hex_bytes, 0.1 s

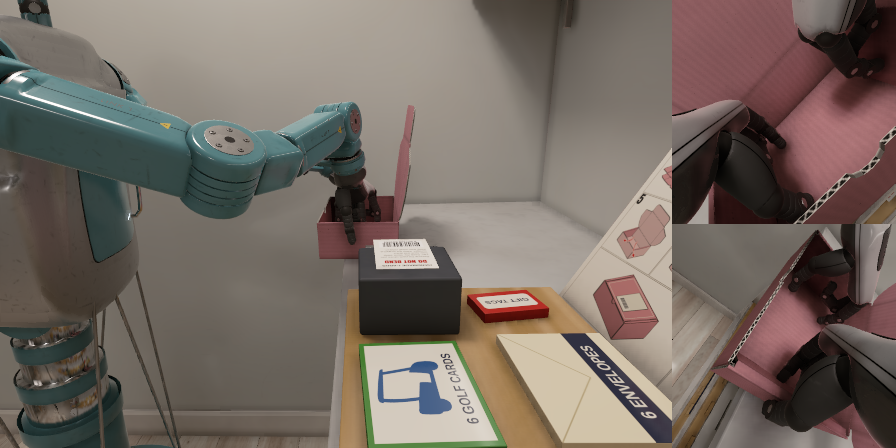R 26 258 777, 5 94 -35, 29 32 90, 13, tips 15 28 124, 16 67 125, 6 43 70. L 42 281 931, 0 100 -2, -98 1 21, 41, tips 14 -9 124, 15 -86 126, 6 -44 73. Base. Camera 1118, -1 28 96, 100 4 0

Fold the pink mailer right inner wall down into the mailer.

7FF7EC803800800800FFF81386C7BF81378F7BC7FD8007E7800800800800800800883800800800800800800800800800800800800
